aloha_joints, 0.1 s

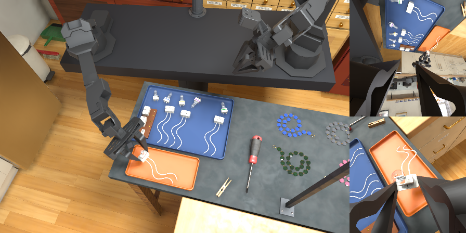R joints 28 49 42 22 62 141, 608 -100 934, 24 50 -83, 88 -47 -4, 34. L joints 29 -3 85 32 69 -70, 393 170 1148, 16 -65 -74, 98 -1 21, 30. Camera 893 110 1746, -47 -13 -87, -14 99 -7
[0.506, -0.045, 1.492, 0.558, 1.204, -1.223, 0.45, 0.491, 0.863, 0.730, 0.386, 1.086, 2.467, 0.52]

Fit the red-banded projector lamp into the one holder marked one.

[0.506, -0.045, 1.492, 0.558, 1.204, -1.223, 0.45, 0.491, 0.865, 0.727, 0.386, 1.085, 2.467, 0.37]
